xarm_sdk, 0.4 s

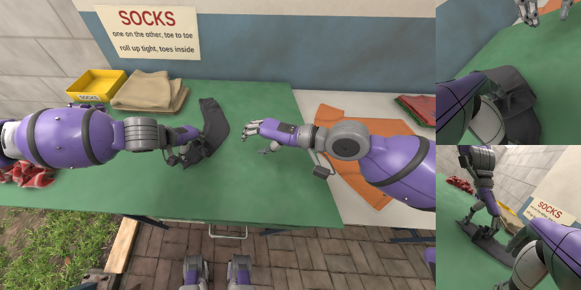R 431 -112 902, 23 35 -91, 48 77 42, 51, tips 15 13 125, 21 80 126, 4 80 126, -12 81 122. L 449 87 838, 4 -3 -100, -81 59 -5, 65, tips 14 -7 125, 21 -87 126, 4 -87 125, -13 -88 122. Base. Head 0 55. Camera 166 0 1277, 57 0 -82, 0 -100 0
right.set_servo_cartesian([430.6, -112.1, 901.7, 155.1, 0.4, 147.8])
right.set_gripper_position(456)
right.move_thumb(14.8, 13.4, 124.6)
right.move_index(20.9, 79.8, 125.7)
right.move_middle(4.2, 79.9, 125.5)
right.move_ring(-12.5, 80.8, 121.9)
left.set_servo_cartesian([449.2, 87.0, 838.0, -177.3, -0.2, -126.3])
left.set_gripper_position(577)
left.move_thumb(14.5, -6.8, 124.6)
left.move_index(21.3, -86.9, 125.5)
left.move_middle(3.7, -87.1, 125.3)
left.move_ring(-12.5, -87.8, 121.6)
base.move(0.0, 0.0, 0.0)
head.move(-0.1, 55.0)

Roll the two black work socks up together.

right.set_gripper_position(459)
right.move_thumb(14.7, 12.9, 123.9)
right.move_index(20.8, 79.9, 125.7)
right.move_middle(4.2, 80.0, 125.5)
right.move_ring(-12.5, 81.4, 121.9)
left.set_servo_cartesian([451.2, 86.1, 837.8, -177.1, 0.1, -126.3])
left.set_gripper_position(568)
left.move_thumb(15.0, -6.3, 123.6)
left.move_index(21.2, -86.7, 125.5)
left.move_middle(3.7, -86.3, 125.3)
left.move_ring(-12.6, -86.1, 121.6)
base.move(0.0, -0.1, 0.0)
